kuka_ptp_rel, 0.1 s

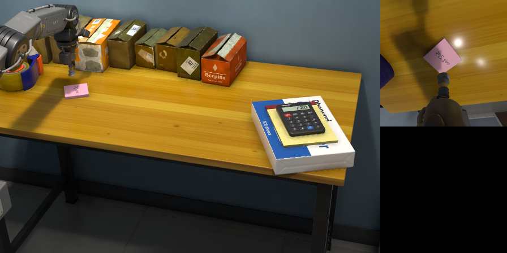R joints 9 67 21 40 -20 75 2, 722 -19 73, 0 0 -100, 5 -100 0, 40. Torso joints 392. Base. Camera -868 -933 1001, 80 27 -54, 30 -95 -3

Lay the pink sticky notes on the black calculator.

PTP_REL {A1 0.01, A2 0.99, A3 -0.26, A4 0.44, A5 -0.05, A6 -1.43, A7 0.05}
